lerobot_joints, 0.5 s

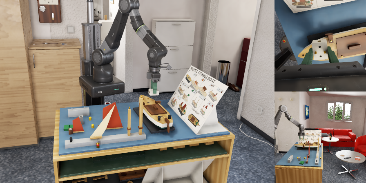R joints -23 40 88 0 52 -48, 540 134 159, 1 1 -100, 95 -33 0, 41. Torso joints 480. Base. Camera 1787 -701 713, -81 47 -35, 49 87 3
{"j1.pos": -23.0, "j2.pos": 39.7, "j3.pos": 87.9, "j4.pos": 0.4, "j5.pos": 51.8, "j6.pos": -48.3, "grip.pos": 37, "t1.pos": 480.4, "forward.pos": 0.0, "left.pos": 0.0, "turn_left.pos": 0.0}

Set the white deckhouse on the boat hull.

{"j1.pos": -21.0, "j2.pos": 38.7, "j3.pos": 96.2, "j4.pos": 0.2, "j5.pos": 45.2, "j6.pos": -57.8, "grip.pos": 28, "t1.pos": 480.5, "forward.pos": 0.1, "left.pos": 0.2, "turn_left.pos": 0.0}
